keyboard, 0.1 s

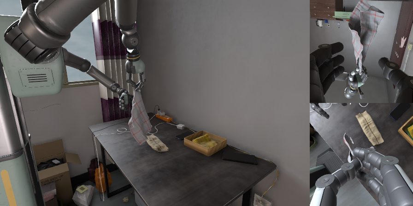R -90 115 856, 3 91 41, 100 -1 -5, 0, tips 0 -10 145, 23 -3 145, 0 7 149, -23 -3 145. L -168 254 1047, 33 13 -93, 94 0 34, 59, tips 0 39 145, 23 -38 146, 0 -37 146, -23 -38 147. Base. Camera 1255, -1 23 97, 100 4 0

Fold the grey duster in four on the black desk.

-
